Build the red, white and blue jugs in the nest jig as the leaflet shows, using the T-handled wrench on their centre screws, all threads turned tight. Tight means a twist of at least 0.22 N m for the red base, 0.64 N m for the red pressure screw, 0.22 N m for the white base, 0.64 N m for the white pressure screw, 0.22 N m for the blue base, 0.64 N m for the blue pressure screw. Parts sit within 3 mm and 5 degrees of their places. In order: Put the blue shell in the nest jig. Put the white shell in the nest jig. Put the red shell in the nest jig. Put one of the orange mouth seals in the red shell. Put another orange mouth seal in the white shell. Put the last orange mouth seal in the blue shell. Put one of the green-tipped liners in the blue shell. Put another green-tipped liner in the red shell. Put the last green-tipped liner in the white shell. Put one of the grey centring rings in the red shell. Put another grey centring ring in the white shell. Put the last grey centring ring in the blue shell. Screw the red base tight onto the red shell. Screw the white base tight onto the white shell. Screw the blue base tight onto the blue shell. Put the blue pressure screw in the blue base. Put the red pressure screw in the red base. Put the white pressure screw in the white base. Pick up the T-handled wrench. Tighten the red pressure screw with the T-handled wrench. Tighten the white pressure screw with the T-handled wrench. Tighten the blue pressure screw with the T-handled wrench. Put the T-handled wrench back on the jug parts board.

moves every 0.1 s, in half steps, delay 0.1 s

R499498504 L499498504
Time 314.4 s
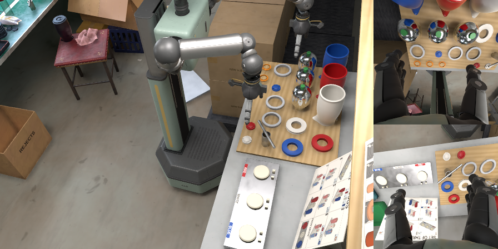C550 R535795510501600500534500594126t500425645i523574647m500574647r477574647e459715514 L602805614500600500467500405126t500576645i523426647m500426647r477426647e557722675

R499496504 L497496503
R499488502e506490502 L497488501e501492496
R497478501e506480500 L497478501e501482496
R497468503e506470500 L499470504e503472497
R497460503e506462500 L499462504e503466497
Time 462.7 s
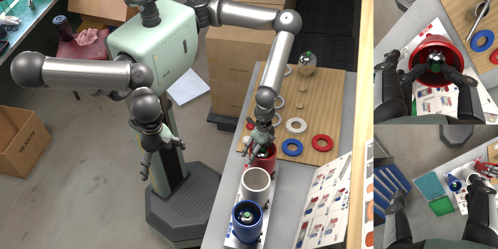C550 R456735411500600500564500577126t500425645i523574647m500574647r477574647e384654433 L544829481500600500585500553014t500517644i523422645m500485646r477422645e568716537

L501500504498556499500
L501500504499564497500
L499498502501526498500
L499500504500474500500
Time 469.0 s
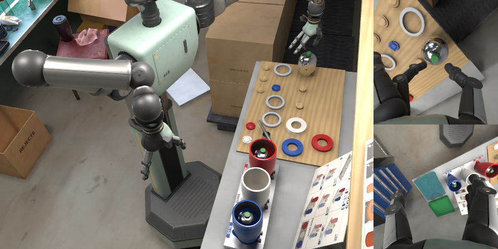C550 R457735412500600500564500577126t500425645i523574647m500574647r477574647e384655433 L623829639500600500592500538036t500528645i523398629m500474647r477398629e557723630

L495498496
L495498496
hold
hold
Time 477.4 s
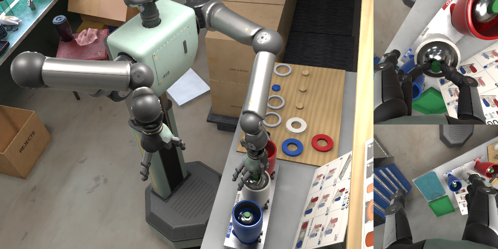C550 R456735411500600500564500577126t500425645i523574647m500574647r477574647e384654433 L532822445500600500592500538014t500518644i523423645m500486645r477422645e546714509

hold
hold
hold
hold
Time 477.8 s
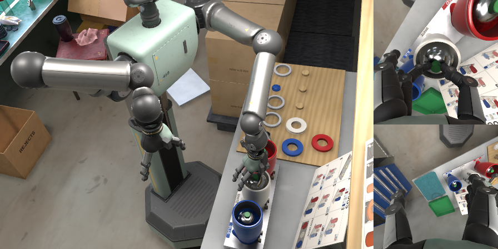C550 R456735411500600500564500577126t500425645i523574647m500574647r477574647e384654433 L532822445500600500592500538014t500518644i523423645m500486645r477422645e546714509

L500496506
hold
L501496504
hold
hold
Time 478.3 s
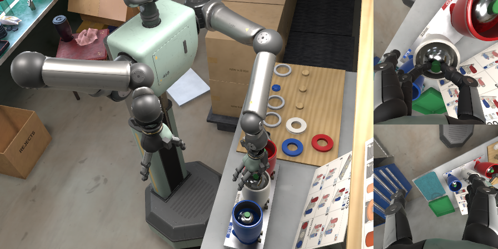C550 R456735411500600500564500577126t500425645i523574647m500574647r477574647e384654433 L532822445500600500592500538014t500518644i523423645m500486645r477422645e547713509

hold
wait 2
L501498504500516500500
L501498504499534502500
L501498504499548504500
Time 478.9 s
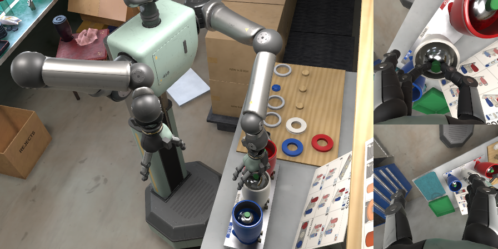C550 R456735411500600500564500577126t500425645i523574647m500574647r477574647e384654433 L532823445499600500596501527014t500518644i523423645m500486645r477422645e547713509

L501498504499560504500e493480496
L501498504499566504500
L501498504499566504500e495494496
L501500504499564504500
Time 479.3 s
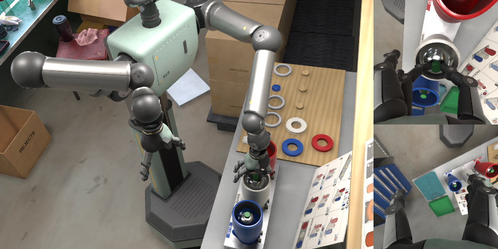C550 R456735411500600500564500577126t500425645i523574647m500574647r477574647e384654433 L532823445496600500598504480014t500518644i523423645m500486645r477422645e546710508

L501500504501564504500e495508494
L501498503501564504500e495512494
L501500503501562504500e495518494
L501500504499548502500
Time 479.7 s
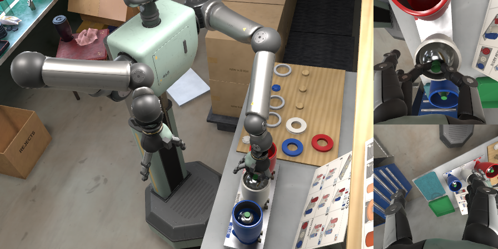C550 R456735411500600500564500577126t500425645i523574647m500574647r477574647e384655433 L533823446494600503577507437014t500518644i523423645m500486646r477422645e545712508

L499498504500530500500
L499496504500516500500
L499496504
L499496504500500500500
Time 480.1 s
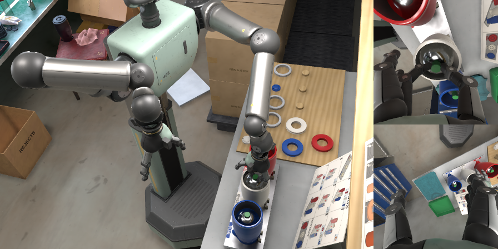C550 R456735411500600500564500577126t500425645i523574647m500574647r477574647e384655433 L533823446494600504567507426014t500518644i523423645m500486646r477422645e544711507

hold
hold
L499500504
L499502504
L499504504
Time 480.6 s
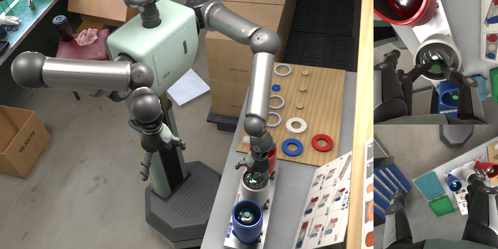C550 R456735411500600500564500577126t500425645i523574647m500574647r477574647e384655433 L533824446494600504567507426014t500518644i523423645m500486646r477422645e544711507

L499504504
L499504504
L499504504
L499504502e501520498
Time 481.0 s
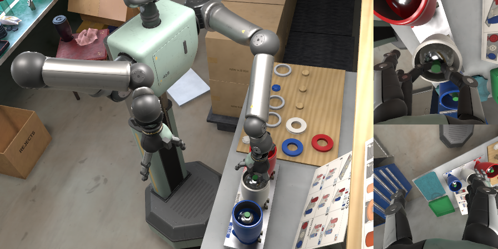C550 R456735411500600500564500577126t500425645i523574647m500574647r477574647e384655433 L532825446494600504567507426014t500518644i523423645m500486646r477422645e544713507

L501502503e502522501
L501502504
hold
hold
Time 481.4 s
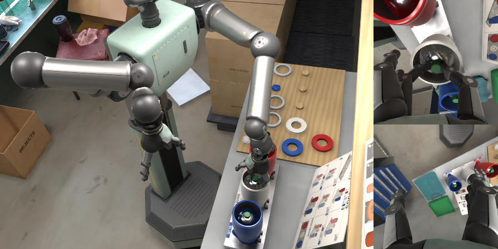C550 R456735411500600500564500577126t500425645i523574647m500574647r477574647e384654433 L533827446494600504567507426014t500518644i523423645m500486646r477422645e545715507

hold
hold
L499498504
L499502504498500499500
L499502504499500497500
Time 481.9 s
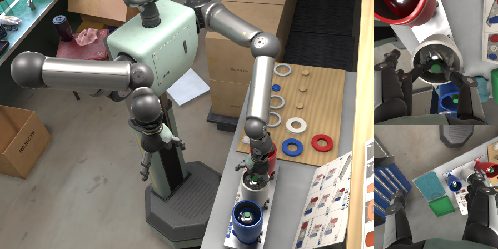C550 R456735411500600500564500577126t500425645i523574647m500574647r477574647e384654433 L532827446494600504567507426014t500518644i523423645m500486646r477422645e545715507

L499496504500500500500
L499496504500500500500
hold
hold
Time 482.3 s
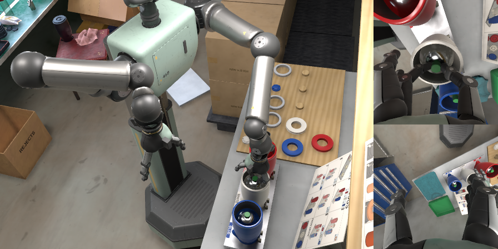C550 R456735411500600500564500577126t500425645i523574647m500574647r477574647e384654433 L532827446495600504568506426014t500518644i523423645m500486646r477422645e545715507

hold
hold
L501498504498498499500
L501498503499488497500
L501498503501476498500
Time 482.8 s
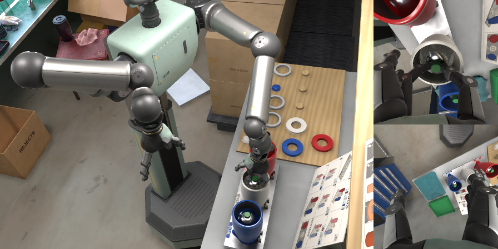C550 R456735411500600500564500577126t500425645i523574647m500574647r477574647e384654433 L533827446496600503570505429014t500518644i523423645m500486645r477422645e545715507

L501500503501470498500
L501500503499470497500
L499500504499492497500
L499500504499516497500
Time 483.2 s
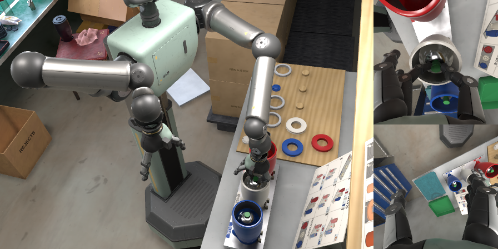C550 R456735411500600500564500577126t500425645i523574647m500574647r477574647e384654433 L533827446497600503581504441014t500518644i523423645m500486645r477422645e546717508

L499498504497530497500
L499498504496532499500
L499500502496532499500
L501498504497534497500
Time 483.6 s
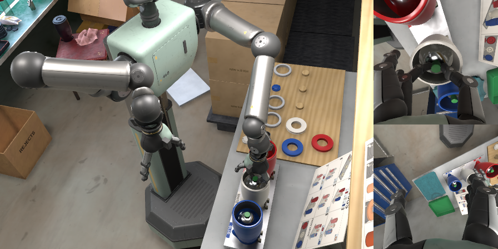C550 R456735411500600500564500577126t500425645i523574647m500574647r477574647e384654433 L533827445498600502565503424014t500518644i523423645m500486645r477422645e545715508

L501498504497534497500m500536479
L499498502497528497500
L499498502497508497500
L499498502497482497500
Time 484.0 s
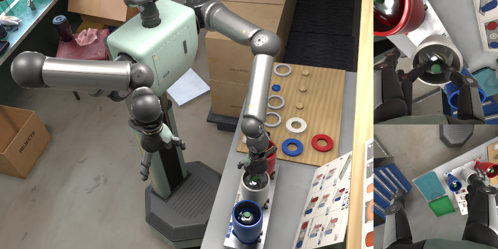C550 R456735411500600500564500577126t500425645i523574647m500574647r477574647e384654433 L533827446500600501551501414014t500518644i523423645m500486645r477422645e545713507

L499498502498470499500
L501498503498468499500
L501498504498466499500
L499498504498468499500
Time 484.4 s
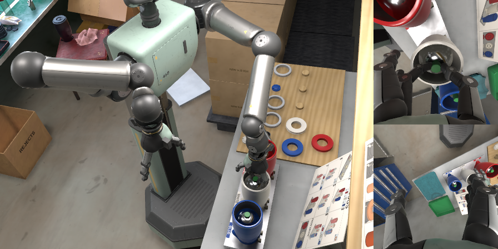C550 R456735411500600500564500577126t500425645i523574647m500574647r477574647e384654433 L533827446500600500570500429014t500518644i523423645m500486645r477422645e546715508

L499498502498468499500
L499500502500470500500
L499500502500492500500
L499498504500518500500t500474486m500535480
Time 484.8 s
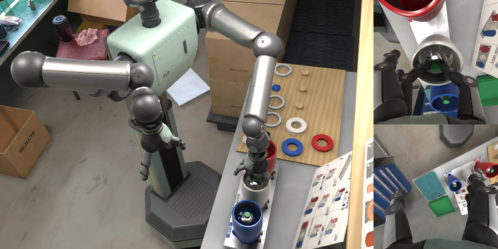C550 R456735411500600500564500577126t500425645i523574647m500574647r477574647e384654433 L533827446500600500581501441014t500518644i523423645m500486645r477422645e547717509

L499498504500530500500
L499500502500532500500
L501500503498532499500
L501498504498530499500
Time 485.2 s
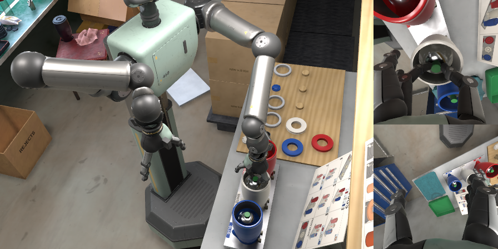C550 R456735411500600500564500577126t500425645i523574647m500574647r477574647e384654433 L533827445499600501565501424014t500518644i523423645m500486645r477422645e546715508

L501498504500508500500
L499498504500484500500
L499498504500482500500
hold
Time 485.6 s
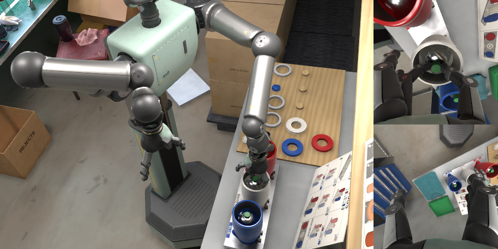C550 R456735411500600500564500577126t500425645i523574647m500574647r477574647e384654433 L533827446499600501567502426014t500518644i523423645m500486645r477422645e546716508

hold
L499496504
L499494502497500497500
hold
L501494503495500496500
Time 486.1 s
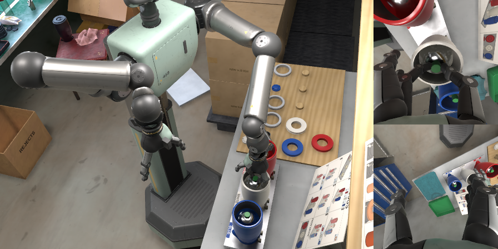C550 R456735411500600500564500577126t500425645i523574647m500574647r477574647e384654433 L533827446500600500568500426014t500518644i523423645m500486645r477422645e546715508

L501496504
hold
hold
hold
